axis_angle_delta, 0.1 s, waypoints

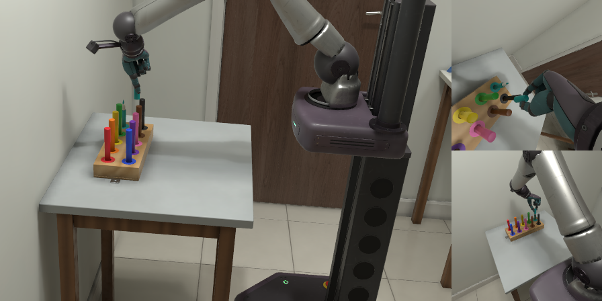R 598 -121 177, -24 -6 -97, 26 -97 -1, 4, tips 14 33 125, 16 59 126, 7 45 63, -10 43 56, -22 42 51. Base. Camera 344 1515 790, -1 -90 -44, -100 -3 8

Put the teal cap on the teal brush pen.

position: 4.2 -2.0 -0.6; rotation: -0.33 -0.91 0.26 0.5; gripper: 0.0; thumb: 0.1 1.1 -0.3; index: 0.1 -1.0 -0.3; middle: 0.0 -0.1 0.1; ring: 0.0 0.0 0.0; little: 0.0 0.0 0.0
base: 0.0 0.0 0.0
